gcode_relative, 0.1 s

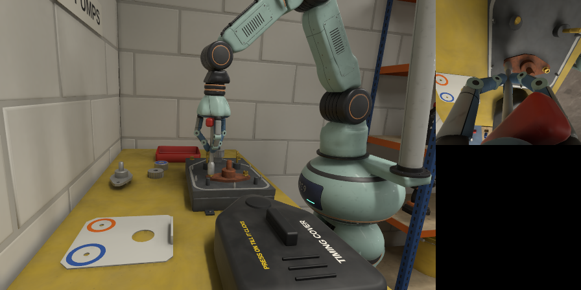R 438 57 1007, 0 -1 -100, -93 37 0, 6, tips 0 -11 146, 10 5 146, -10 5 146. Base. Camera 555 743 1161, -19 -96 -21, -98 18 5

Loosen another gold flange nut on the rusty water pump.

G91 G1 X-0.7 Y-0.5 Z2.5 A0.1 B-0.2 C-1.7 S5.2
